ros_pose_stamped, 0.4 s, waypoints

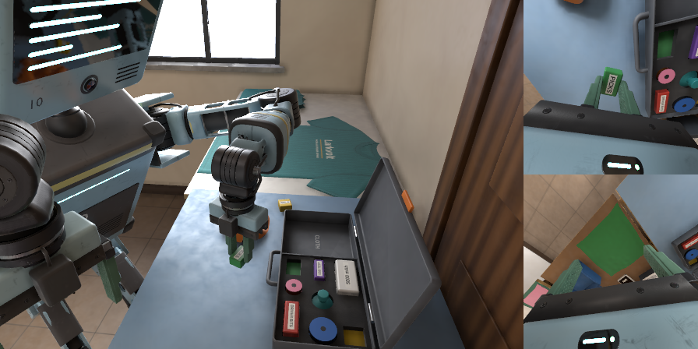R 487 -217 258, 0 0 -100, 0 100 0, 110. L 453 130 90, 0 0 -100, 100 8 0, 29. Base. Camera 818 -294 603, -51 70 -50, 81 59 0
right_pose: {position: {x: 0.4874, y: -0.2172, z: 0.2575}, orientation: {x: 0.000, y: -1.000, z: -0.001, w: 0.001}}
right_gripper: {position: 0.1100}
left_pose: {position: {x: 0.4529, y: 0.1297, z: 0.0900}, orientation: {x: -0.677, y: -0.736, z: -0.001, w: 0.003}}
left_gripper: {position: 0.0290}
base: {forward: 0.0000, left: 0.0000, turn_left: 0.000}

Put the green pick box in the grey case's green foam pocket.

right_pose: {position: {x: 0.4873, y: -0.2172, z: 0.2576}, orientation: {x: 0.000, y: -1.000, z: -0.001, w: 0.001}}
left_pose: {position: {x: 0.5245, y: 0.1931, z: 0.0900}, orientation: {x: -0.543, y: -0.840, z: -0.004, w: 0.003}}
left_gripper: {position: 0.0000}
